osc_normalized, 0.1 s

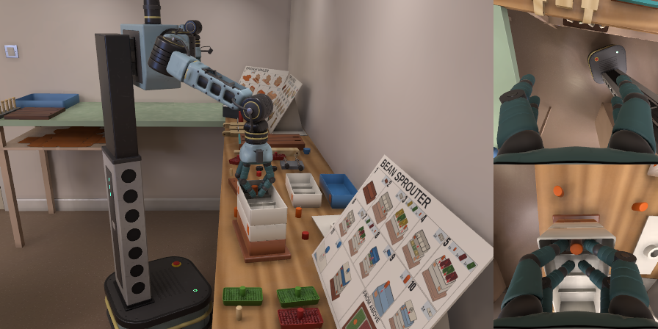R 81 -726 122, 0 0 -100, 94 -33 0, 20, tips 19 -17 131, 19 19 130, -19 11 131, -19 -9 131. L 342 308 302, 0 0 -100, -34 -94 0, 112, tips 19 66 131, 19 -66 131, -19 -66 131, -19 66 131. Base. Camera -443 -1601 543, 47 82 -32, 87 -49 1

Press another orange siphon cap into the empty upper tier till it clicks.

[0.000, 0.003, 0.077, 0.000, 0.000, 0.000, 0.39, 0.000, 0.023, 0.000, 0.000, -0.014, 0.000, 0.000, 0.000, 0.000, 0.000, 0.000, 0.000, 0.000, 0.000, 0.000, 0.000, 0.000, 0.000, -1.00, 0.000, 0.000, 0.000, 0.000, 0.000, 0.000, 0.000, 0.000, 0.000, 0.000, 0.000, 0.000, 0.000, 0.000, 0.000]
